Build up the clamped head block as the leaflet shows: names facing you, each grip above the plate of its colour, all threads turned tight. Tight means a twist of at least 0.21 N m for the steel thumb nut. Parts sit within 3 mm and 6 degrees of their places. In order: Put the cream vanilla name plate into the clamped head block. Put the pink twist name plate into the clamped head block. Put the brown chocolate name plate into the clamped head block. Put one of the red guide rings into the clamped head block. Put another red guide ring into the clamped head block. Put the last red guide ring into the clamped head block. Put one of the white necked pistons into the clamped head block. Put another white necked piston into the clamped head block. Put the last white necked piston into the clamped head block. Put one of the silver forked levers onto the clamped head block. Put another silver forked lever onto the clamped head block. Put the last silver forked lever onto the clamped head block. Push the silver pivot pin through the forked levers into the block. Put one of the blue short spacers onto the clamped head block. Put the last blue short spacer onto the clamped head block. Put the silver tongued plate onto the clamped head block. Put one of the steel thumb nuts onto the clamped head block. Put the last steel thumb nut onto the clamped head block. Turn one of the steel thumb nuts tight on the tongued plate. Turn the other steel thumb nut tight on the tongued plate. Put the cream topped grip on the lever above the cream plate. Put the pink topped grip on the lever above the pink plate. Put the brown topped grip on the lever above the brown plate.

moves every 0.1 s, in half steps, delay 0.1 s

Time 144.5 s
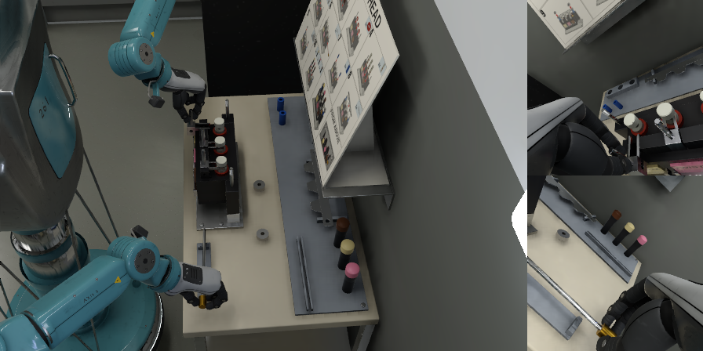C550 R473754382500600500600500508010t515532624i523558625m506557625e400689327 L462724480499600498419498442000t515463625i516444626m506456565e446663537

L514500500e503482496
L510500500e503482496
R500500500 L510500502e502484498
Le500492498
hold
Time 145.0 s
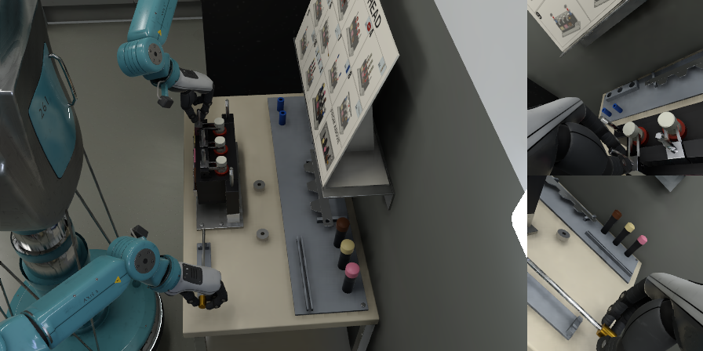C550 R473754383499600500600501508010t515532624i523558625m506557625e400689327 L466724480499600498419498442000t515463625i516444626m506456565e446658537

hold
hold
L506502501502500498500
L514504500503500496500t502493498
L514504500503502494500
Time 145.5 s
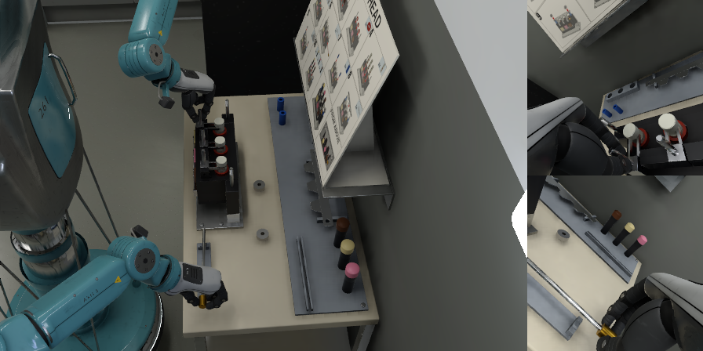C550 R473754383500600500600500508010t515532624i523558625m506557625e400689327 L467724480500600499419500442000t515463625i516444626m506456565e446658536

L510502502501502492500
L504502501501500494500
hold
hold
Lt501495498i501506498
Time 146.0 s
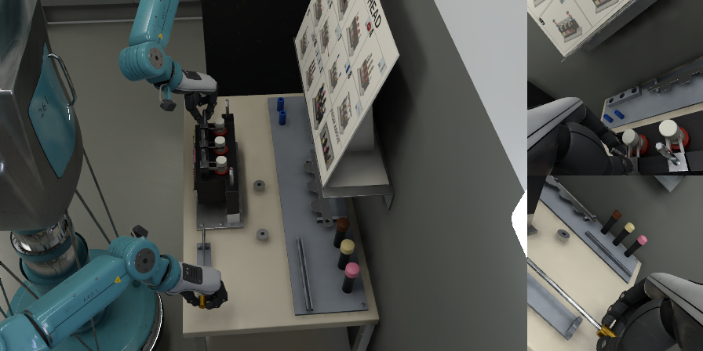C550 R473754383500600500600500508010t515532624i523558625m506557625e400689327 L469724481504600500419504442000t516463625i516445626m506456565e447658536

Lt500498499i500502499
Lt500501500i500499500
Lt500501500i500498500
Lt500502500i500498500
Rt500521493m500490496 Lt500502500i499497500
Lt500505500i499494500m500500502
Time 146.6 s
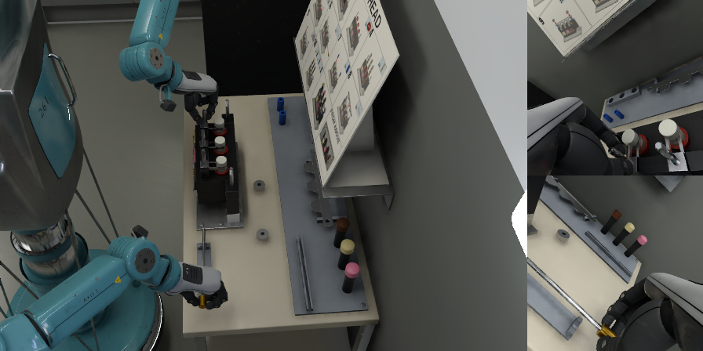C550 R473754383500600500600500508010t515532624i523558625m506557625e400689327 L469725481504600500419504442001t515465625i516443626m506456565e447658536

Lt500507500i499492500m500499504
Lt500505500m500500504
Li500497499m500500504
Lt500500499
Lm500500502
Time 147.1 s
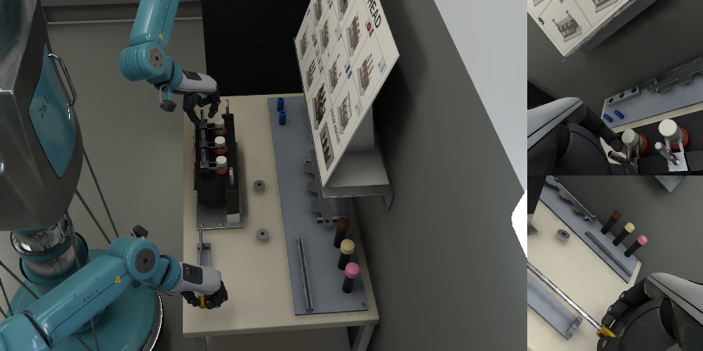C550 R473754383500600500600500508010t515533624i524558625m507558626e400689327 L469725481504600500419504442011t515471625i515436625m506456570e447658536

R502496502 L500496500t500499500m500500502
R502480511 L500474500m500500502
R504458523 L502452500500504500500m500500502e501454506
R507436535502502498500 L512444500500522500500m500500502e495440521
R507424546504502499500 L522450501500544500500e483448542
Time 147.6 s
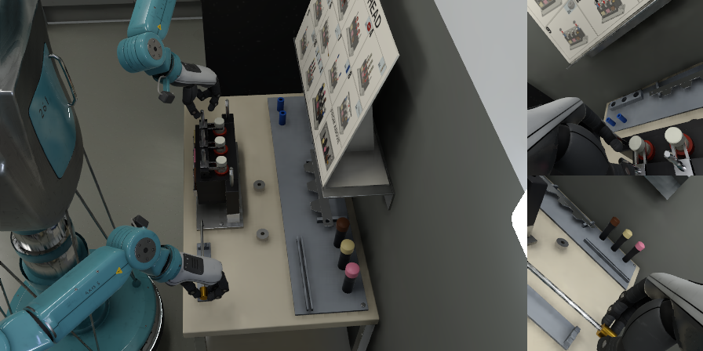C550 R474748386500600500600500508010t515533624i524558625m507558626e402689328 L470718480504600500417504445010t515471625i515436625m506456573e447654536

R506424550504500501500 L530464503502558502500e475462555
R506436550 L532480501502564502500m500501501e471476558
R504464541502500500500 L535488499500568502500e469486556
R499494530 L535490499500568502500e467488558
R499504516 L534492501500568502500e468492552
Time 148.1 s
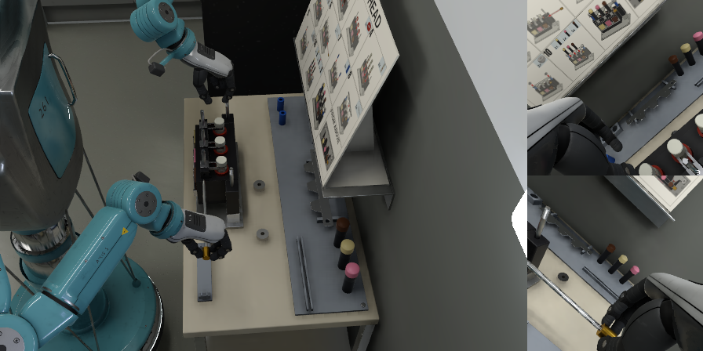C550 R475733398500600503600500508010t514533624i524558625m507558626e410693333 L478711480502600500400502497009t515470625i515435625m506457574e440645549

L534494501500568500500e471490542
L532504501500568502500
R500500500t502520493m499489495 L535504499500568502500
L532508501500566500500
L530508501500562500500
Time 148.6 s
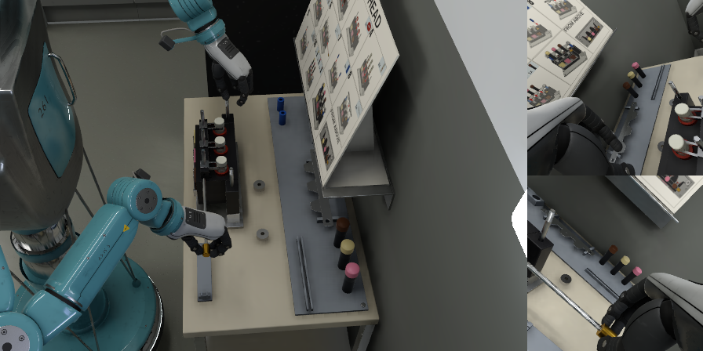C550 R475733399500600503600500508010t515533624i524558625m506558626e411695334 L487711480500600500418500557009t515470625i515435625m506457574e435643557

L530512501500562500500
L532514501500562500500
L532516501500564498500
L531516499502566498500
L525514498502562500500
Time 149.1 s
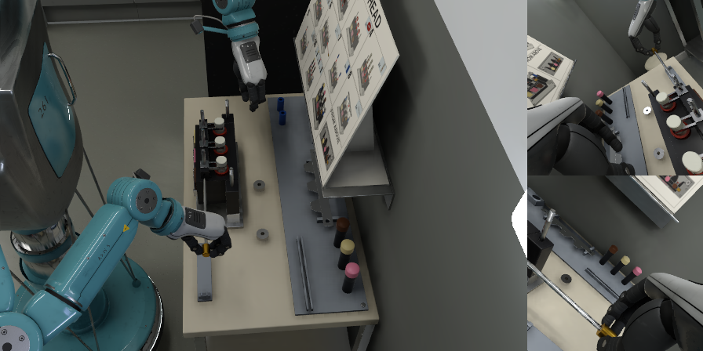C550 R475733399500600503600500508010t515533624i524558625m506558626e411695334 L495714481500600500461500592009t515470625i515435625m506457574e438650554

L521512497500550500500
L514508500500532500500
hold
hold
hold
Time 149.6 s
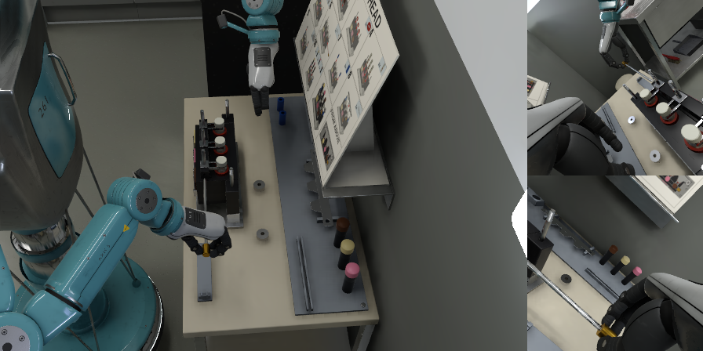C550 R475733399500600503600500508010t515533624i524558625m506558626e411695334 L499716481499600501492499600009t515470625i515435625m506457574e443658545

R501500508498500502500 L500500500
R500498514496500501500
R500498512
hold
hold
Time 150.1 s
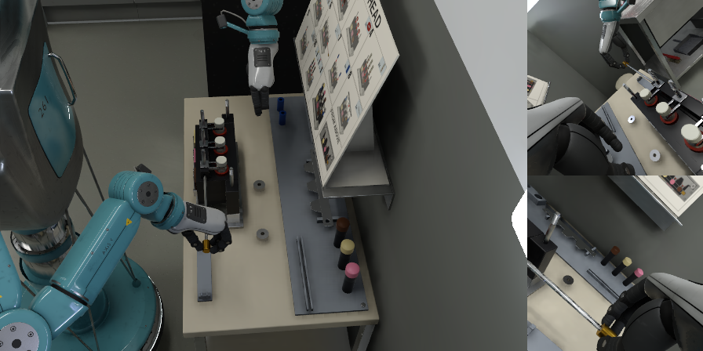C550 R475733401500600501600500508010t515533624i524558625m506558626e413696337 L499716481500600501492499600009t515470625i515435625m506457574e443658545

hold
R498498498
R498498500500502500500
R498498502
R499500506
R501500508
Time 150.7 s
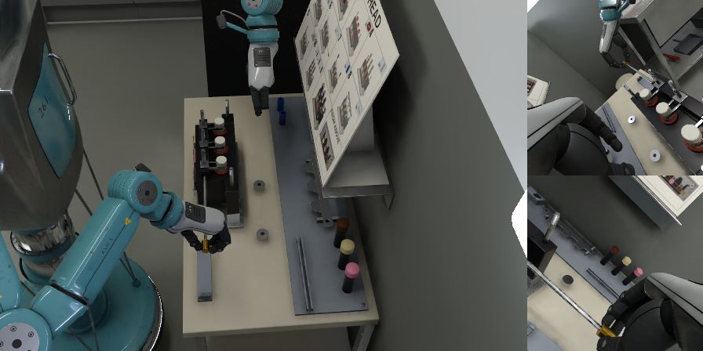C550 R475733401500600501600500507010t515533624i524558625m506558626e413697337 L499716481500600501492499600009t515470625i515435625m506457574e443658545

R501500508
R499498506
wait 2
R500500500t503521493
hold
Lt500505501i500494502m500500504
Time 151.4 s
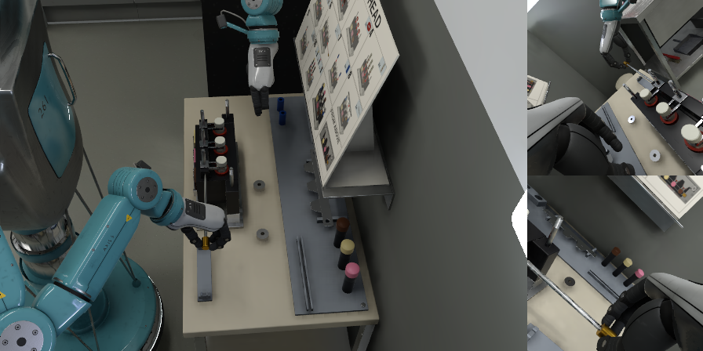C550 R475733403500600501600500507010t515533624i524558625m506558626e413698338 L499716481500600501492499600009t515470625i515435625m506457574e443658545

Lt499517502i501482503m499495523
Lt500531500i504469501m498472543
Lt500534498i507467498m498446545
Lt501527497m499447529
Li505488497m503462509
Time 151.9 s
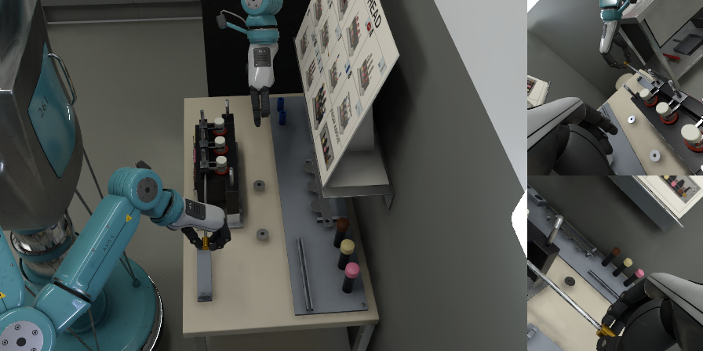C550 R475733403500600501600500507010t515533624i524558625m506558626e413698338 L499716481500600501492499600075t515502625i520401626m504422623e443658545

Lm502482500
hold
hold
hold
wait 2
R500500514 L505514517500492500500t500493501i500502500m500502500
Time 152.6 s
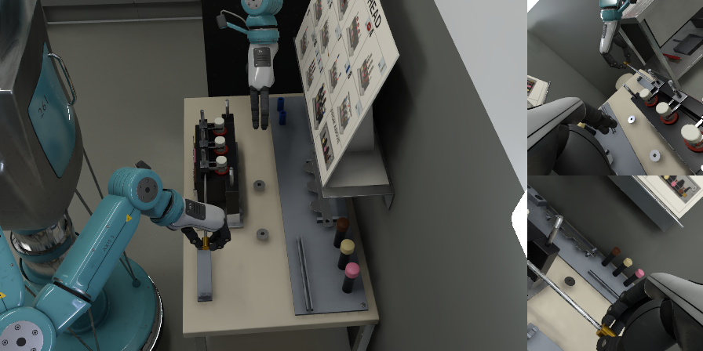C550 R475733403500600501600500507010t515533624i524558625m506558626e413698338 L499716481500600501492499600096t516512623i523397625m506394626e443658545

R497500530 L511528534500482500500t500487501i500507500m500508500
R497500544 L516546553498474500500t499484501i500510500m500511500
R496498548 L518556566498468498500t499487500m501511500
R496500550 L521560570500464498500t500487500i501508499m501512500
R496500552 L523558570500462500500t500486500i501510500m500512500e484518526
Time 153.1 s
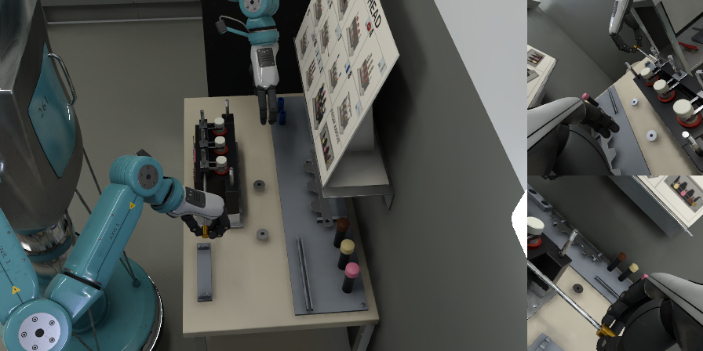C550 R474733409500600501600500507010t515533624i524558625m506558626e417703345 L502723489500600500477500597078t515498624i523406626m506403625e439662551

R496500552 L530560569500462500500t500485500i500511500m500512500
R498500550 L534560568500464498500t500488500i500512500m500512500
R498500550 L536560564500464498500t500496500i500511500m500512500
R496500550 L537556561500464498500t500499500i500510500m500511500
R496500552 L533546550500470498500t500498500i500505500m500506500
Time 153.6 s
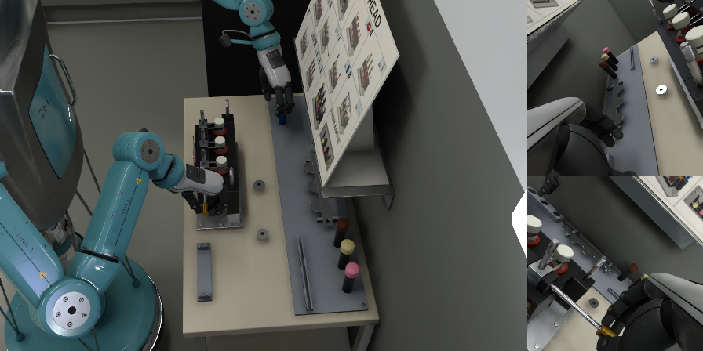C550 R473733424500600501600500507010t515533624i524558625m506558626e423709358 L510741509500600500443500582041t515479624i524423626m507423626e436669554

R496500552e521508546 L525536536500478498500t500500499i500501500m500501500
R496500548 L513520520t500494499i500503499m500502499
R497500546 L505506507502496500500t500501500i500501500m500501500
R496498538 Lt500497500i500503500m500503499
R497498530 Lt500501500i500500501m500501500
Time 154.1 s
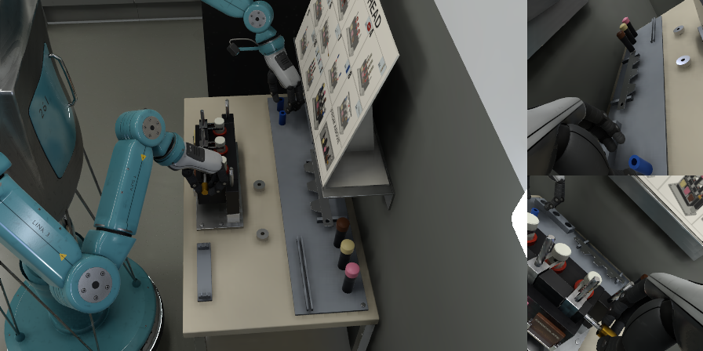C550 R472733438500600501600500507010t515533624i524558625m506558626e428712370 L515749518500600500430500571031t515476624i524430625m506429625e436674552

R499500522 Lt500498500i500501500m500501500
R499500516 Lt500501501i500499500m500499501
R499500508 Lm500499500
R500500502 Lt500501500
hold
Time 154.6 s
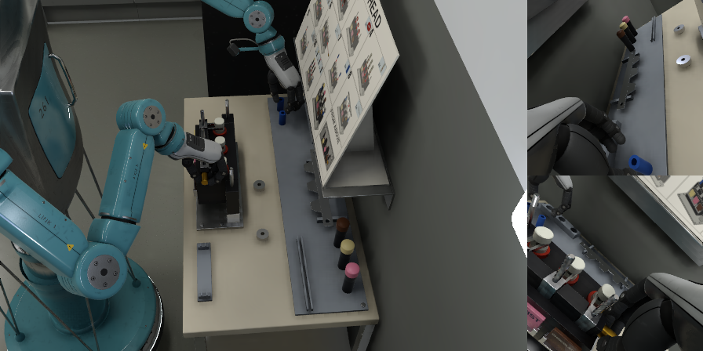C550 R472733443500600501600500507010t515533624i524558625m506558626e429713375 L515749517500600500430500571032t515477625i524429626m506430625e436674552

hold
Rt502516495i499493498m499491496
R500500498t501505499i500498500m500497499
R501500496t500499500i500501500m500501500
R499502494t500499500i500501500
Rt500499500i500502500m500502500
R500500498498500500500t500498500i500502500m500502500
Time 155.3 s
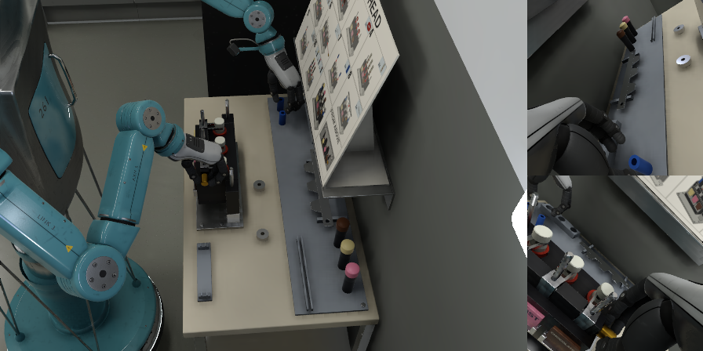C550 R472733442500600501600500507014t515531625i524560626m506560626e429713375 L515749518500600500430500571032t515477624i524429626m506430625e436674552

Rt500495499i500505499m500506499
Rt500496499m500506499
Rt500499500i500504500m500504499
Rt500504500i500498500m500497500
hold
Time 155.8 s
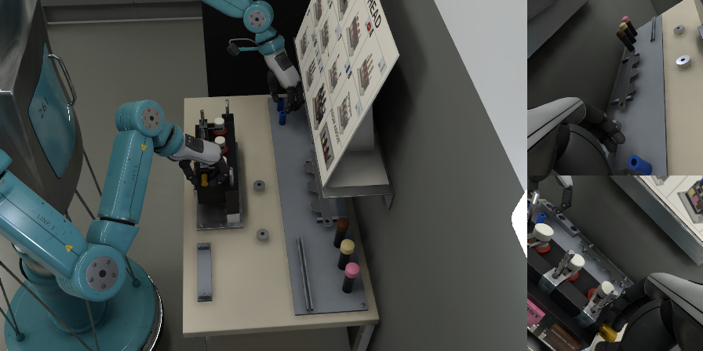C550 R471733442500600500600500507022t515527624i524565625m506563625e429713375 L515748518500600500430500571032t515477624i524429626m506430625e436674552

Rt500506500i500496500m500496500
Ri500496500m500495500
Rt500499500m500495500
Ri500496500m500501500
Ri500496500m500501499
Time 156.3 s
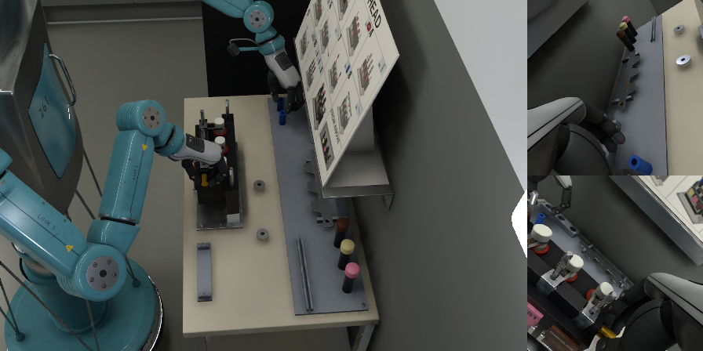C550 R472733442500600500600500507014t515530625i524560625m506559626e429713375 L515749518500600500430500571032t515477624i524429626m506430625e436674552

Ri500496500
Rt501508498i499498499m500495498
Rt501516495i498494497m499491497
Rt502522493i498491496m499488496
Rm499490496
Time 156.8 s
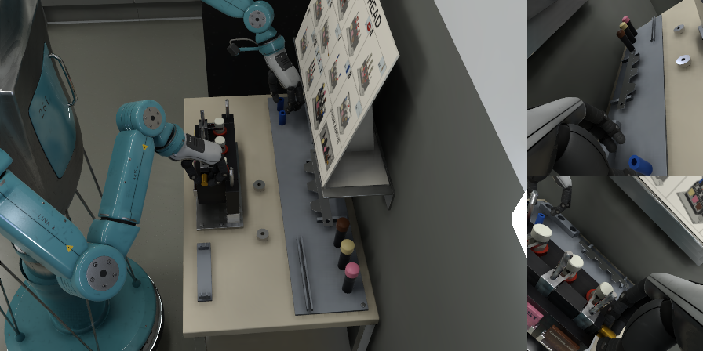C550 R472733442500600500600500507011t515532624i524558625m506558625e429713375 L515749518500600500430500571032t515477624i524429626m506430625e436674552

Rt502519494
R500500502m500490495
R499500504
R499500504
hold
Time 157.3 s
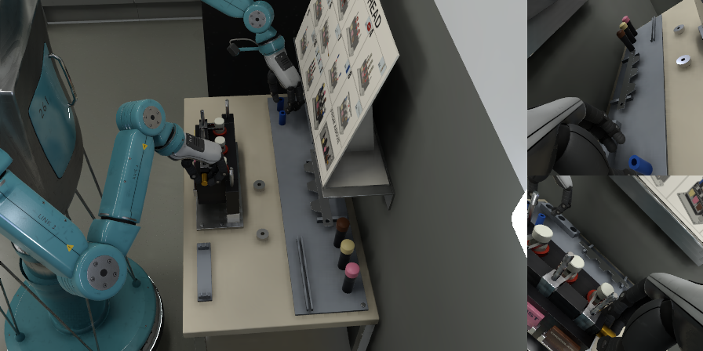C550 R472733443500600500600500507010t515533624i524558625m507558625e429713375 L515749518500600500430500571032t515477624i524429626m506430625e436674552

hold
Rt501514496i498493498m499492497
Rt500505499i499498499m499497499
Rt500499500i500501500m500501500
Rt500499500m500501500
Rt500498500i501502500m501502500
Rt500498500i500502500m500502500
Rt500494500i500507500m500507500
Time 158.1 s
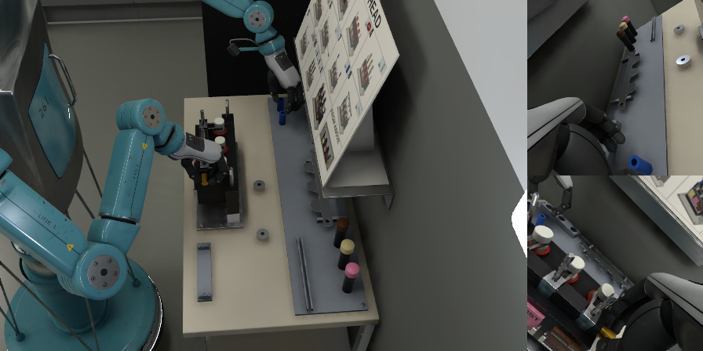C550 R472733443500600500600500507014t515531624i524560625m507560626e429713375 L515749518500600500430500571032t515477624i524429626m506430625e436674552

Rt500492500i500510500m500511500
Rt500495500m499509500
Rm499508500
Rm499507500
R506498499
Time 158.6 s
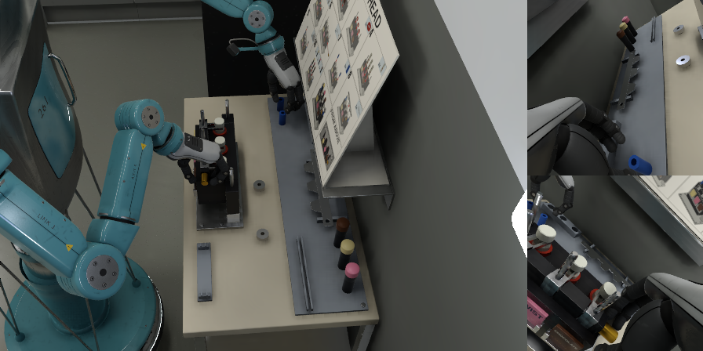C550 R471733443500600500600500507030t515524624i524570625m506566625e429713375 L515748518500600500430500571032t515477624i524429626m506430625e436674552

R506494499m500508500 L502504500
R509472497m500508501 L500514498
R511448496502494500500m500508501 L500526498
R517436484500472498500m500509501 L500530500498500500500
R519444469500448500500m500503500 L500528498
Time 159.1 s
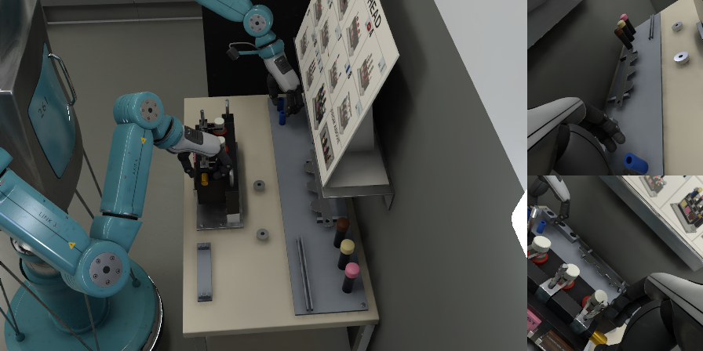C550 R472726443500600501599500512033t515524624i524570625m506573625e431711376 L515752517500600500430500571032t515477624i524429626m506430625e436676551

R528460448500436502500 L498526498
R535474433500432502500m500497500 L500522498
R540482427500432500500m500496500 L500514500
R540482425500432500500m500496500 L500506500
R540482425500432500500
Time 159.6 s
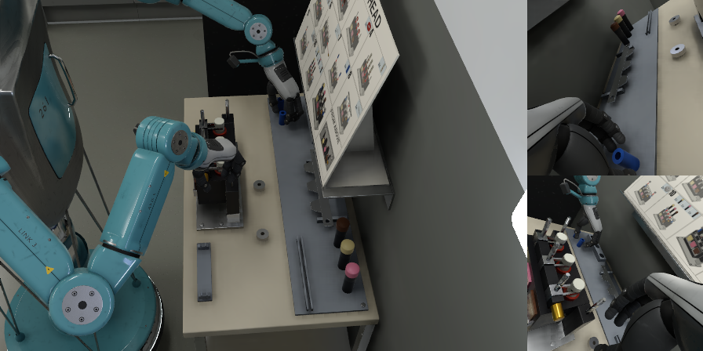C550 R480718427499600499576501565033t515524624i524570625m506572625e432700355 L515757517500600499430501571032t515477624i524429626m506430625e436680548

R542482426502432500500
R542482426502432500500
R540484427500434500500
R532488440500444500500
R523490457500458500500
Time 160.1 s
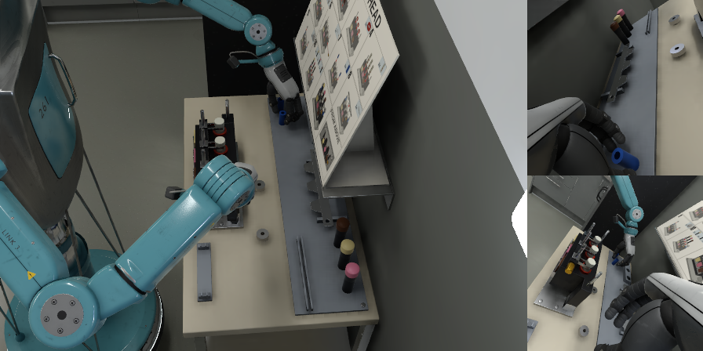C550 R491713407500600500525500597032t515524624i524570625m506571625e433688344 L515758517501600500430501571032t515477624i524429626m506430625e436680547

R512494478500476500500
hold
R500500500
hold
Lt500498500i500504500m500502500
Lt500496500i500506500m500504500
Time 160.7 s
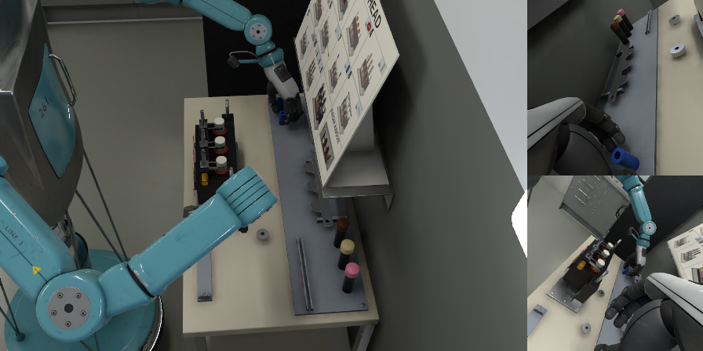C550 R493712403499600500510500600032t515524624i524570625m506571625e436685346 L515758517501600500430501571032t515477624i524429626m506430625e436680547

L500498500t500496500i500506500m500504500
Lt500496500i500506500m500504500
Lt500497500i500506500m500504500
Lt500497500i500506499m500504500
Lt500497500i500506499m500505500
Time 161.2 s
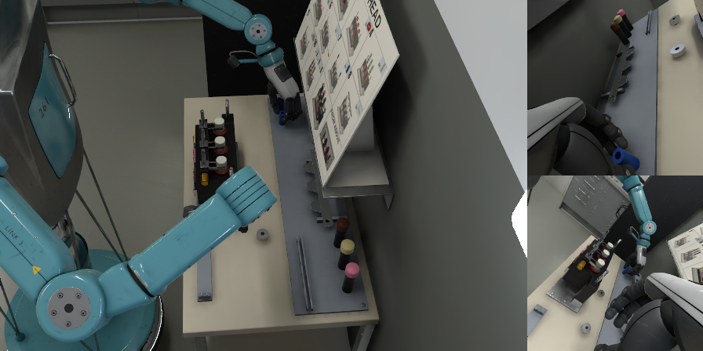C550 R493712403499600500510500600032t515524624i524570625m506571625e436685346 L515757517501600500430501571021t515472624i524438626m506435625e436680548

Lt500496500i500506500m500505500
Lt500496500m500505500
Lt500496500i500499500m500505500
Lt500499500i499502499m500501500
Lt500495499i499504499m500501499
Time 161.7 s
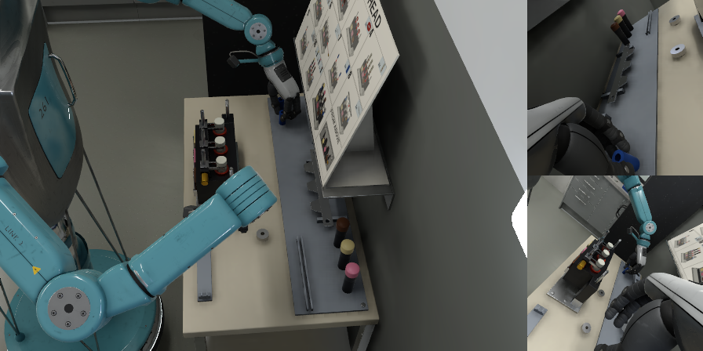C550 R493712403499600500510500600032t515524624i524570625m506571625e436685346 L515757517501600499430501571012t515469625i524443626m507441626e436680548

Lt500493498i499506499m500502498
Lm500503498
L500500502t501492498i499506498m500505498
L500494502
L500486502
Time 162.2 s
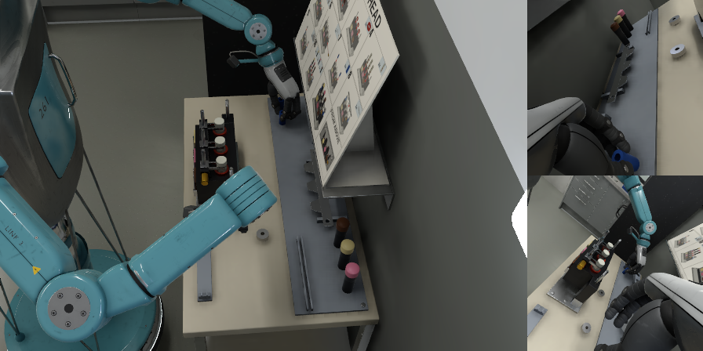C550 R493712403499600500510500600032t515524624i524570625m506571625e436685346 L515757517500600499430501571010t515468624i524445626m507441625e436680548

L500476500t501492498e502476512
L502468500
L502466500t501491498
L500472500t501491497
L500482500
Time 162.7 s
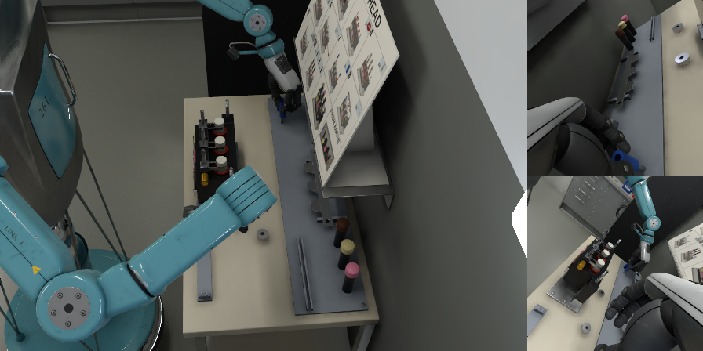C550 R493712403499600500510500600032t515524624i524570625m506571625e436685346 L515750517501600500430501571010t515468624i524445626m507441625e436675551

Lt501490497
hold
Lm499505498
Rt500496500i500503500m500503500 L499498496
Rt500491500i500509500m500509500 L493488481500498500500
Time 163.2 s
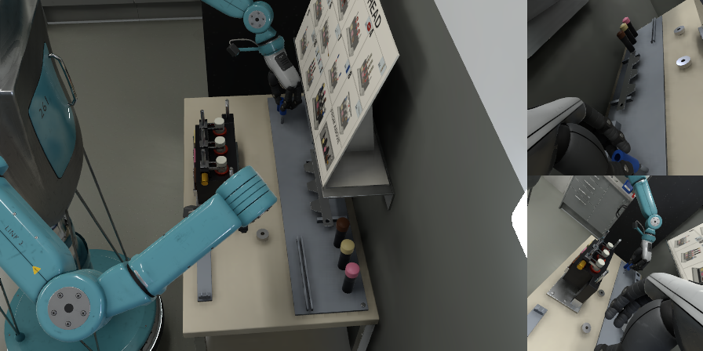C550 R493712403499600500510500600032t515524624i524570625m506571625e436685346 L515749517501600500430501571009t515468624i524445626m507441625e436674552

Rt500489500i500510500m500510500 L486478461500494500500t502490497i498506498
L475466437500492500500
L468458422500490500500
L465454415500488502500e517426493
L465454415500488502500e522422479
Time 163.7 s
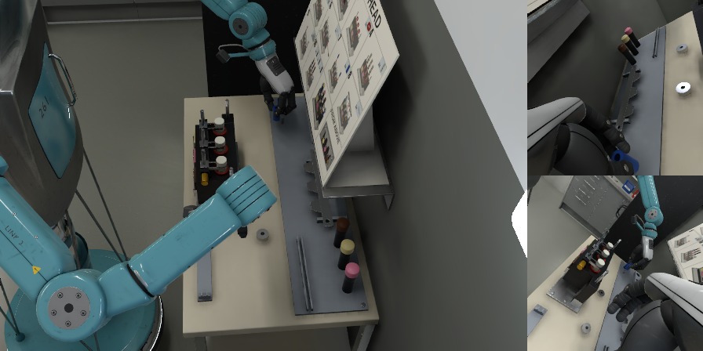C550 R493712403499600500510500600053t515513624i524581625m506581625e436685346 L510741503501600500425501566009t516467624i524445626m506442625e437664554

L467454416500488502500e521432471
L465454413498486502500e517454472
L465454415498486502500
L467454416500486502500
L467454414500488502500
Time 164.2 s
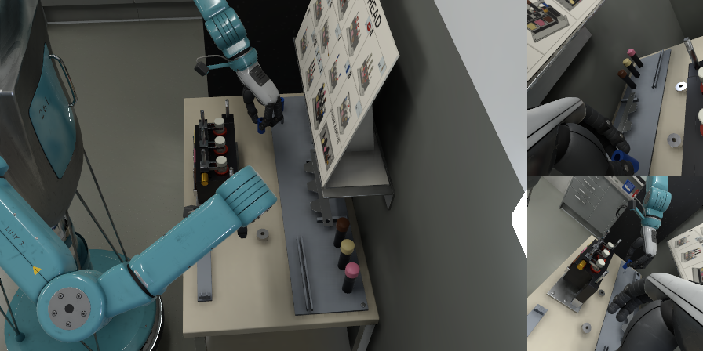C550 R493712403499600500510500600053t515512624i524581625m506581625e436686346 L500728480500600500418500557009t516467624i524445626m506442625e441649548

L467454414500488500500
L467454416500488500500t500490497e518476450
L467454416500488500500e517472444
L467454414500488500500e516472438
L467458416500488500500
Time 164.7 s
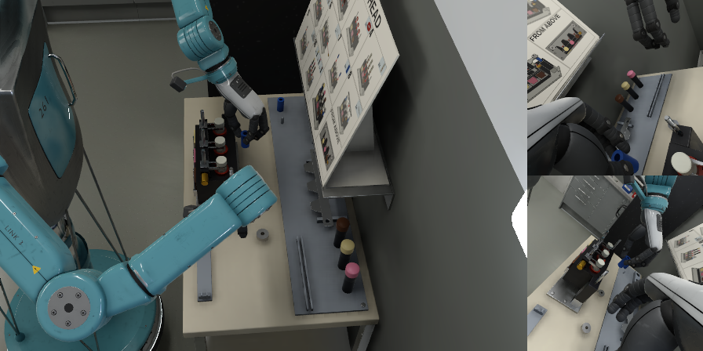C550 R493712403499600500510500600053t515512624i524581625m506581625e436685346 L492716457500600500412500548009t515467624i524445626m506442625e446644536

L470468422500488502500
L474480433500490500500
L484500459
L494516487
L500516500
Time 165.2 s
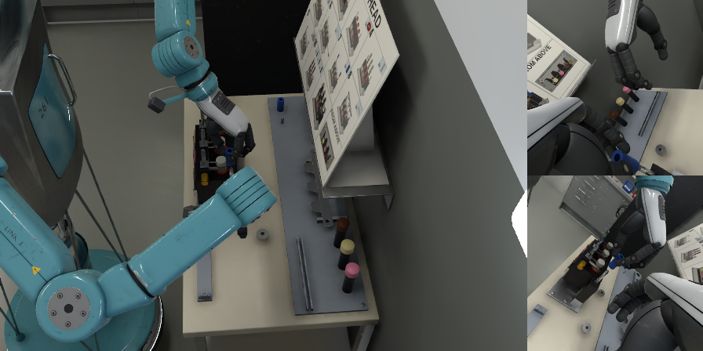C550 R493712403499600500510500600053t515512624i524581625m506581625e436685346 L485711441500600500409500540009t515467624i524445626m506442625e449641520

L500506502498500500500
hold
hold
L502504498498498502500
L504508499
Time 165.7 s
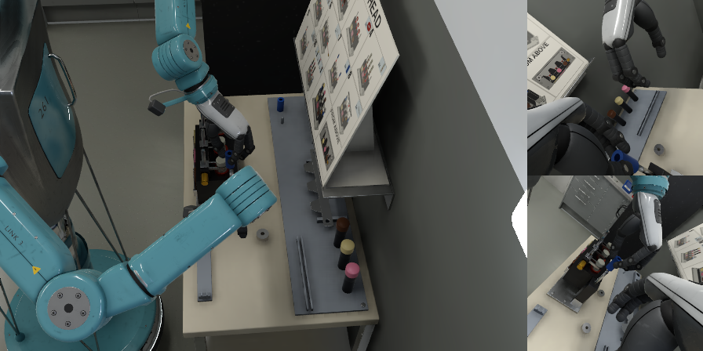C550 R493712403499600500510500600053t515512624i524581625m506581625e436685346 L485713441500600499408501540009t515467624i524445626m506442625e449642520

L504510499
L502508500
L500508500
L500508500
hold
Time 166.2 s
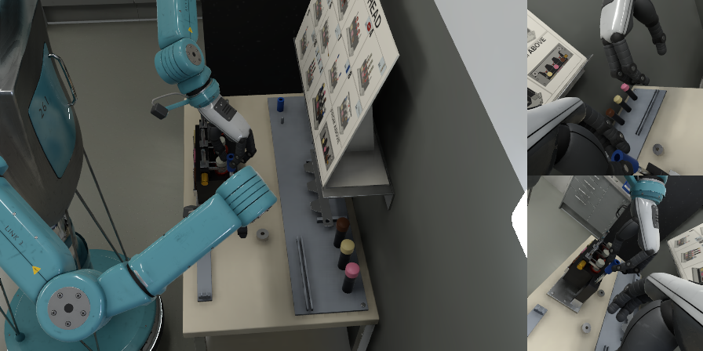C550 R493712403499600500510500600053t515512624i524581625m506581625e436685346 L486715441500600498408500540009t515467624i524445626m506442625e450644520

hold
hold
L500516500e501502496
L500532500
L500540500
L498540500
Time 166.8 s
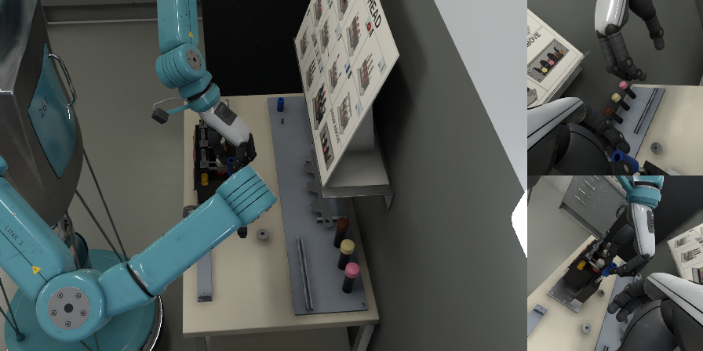C550 R493712403499600500510500600053t515512624i524581625m506581625e436685346 L486719441500600498408500540009t515467624i524445626m506442625e450646519

L500538500
L500536500
L500528500
L500516500
hold
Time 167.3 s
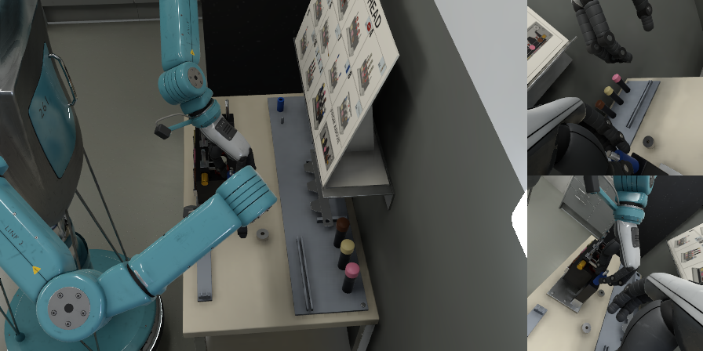C550 R493712403499600500510500600053t515512624i524581625m506581625e436685346 L486728441499600498408500540009t515467624i524445626m506442625e450652518

hold
hold
Lt500495499i500503499m500502499
Lt500499500i500501500m500501500
Lt500501500i500499500m500499500
L500502500t500501500i499498500m500498500
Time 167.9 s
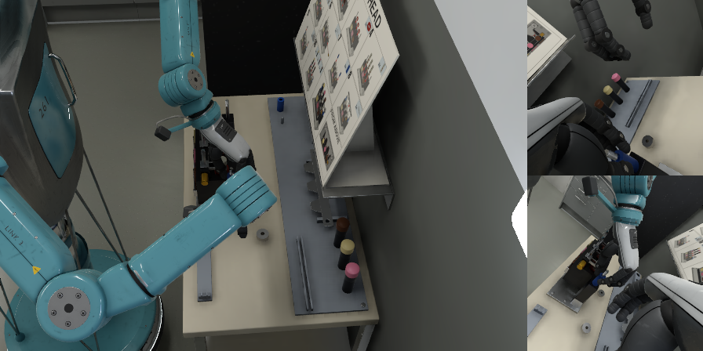C550 R493712403499600500510500600053t515512624i524581625m506581625e436685346 L486729441500600498408500540010t515468624i524445626m506441625e450653518

Lt500502500i500497500m500497500
Lt500503500i500497500m500497500
Lt500508500i500488500m500492500
Li500487500m500492500
Lt500504500m500493500
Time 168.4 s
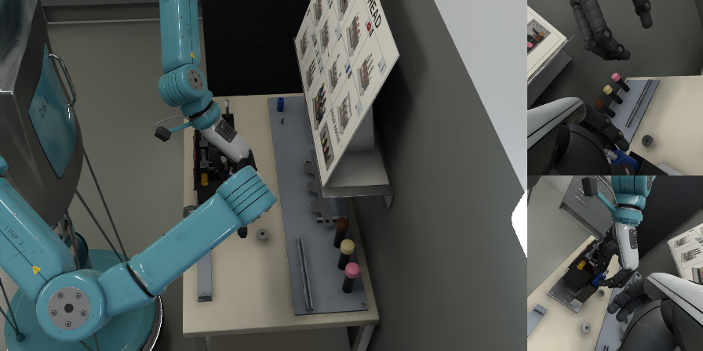C550 R493712403499600500510500600053t515512624i524581625m506581625e436685346 L486729441500600498408500540019t515472624i524440626m506437625e450653518

Li500496500
hold
hold
L500486500
L500462500e499470504
